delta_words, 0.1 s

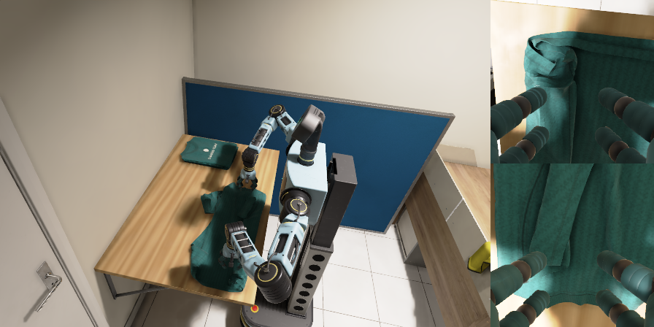R 98 1137 1212, -1 100 -1, -99 0 11, 39, tips 18 -28 131, 19 27 131, -19 28 131, -19 -28 131. L 34 1137 730, 0 100 1, -99 0 11, 40, tips 19 28 131, 19 -28 131, -19 -28 131, -19 28 131. Base. Camera 1259, 5 62 78, 100 -8 0

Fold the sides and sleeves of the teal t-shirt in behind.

R right 19 down 1 away 9 tipaway 1 cw 4 open 1t500500500i500500500m500500500r500500500 L right 3 near 16 cw 4 open 1t500500500i500500500m500499500r500500500 B500500500
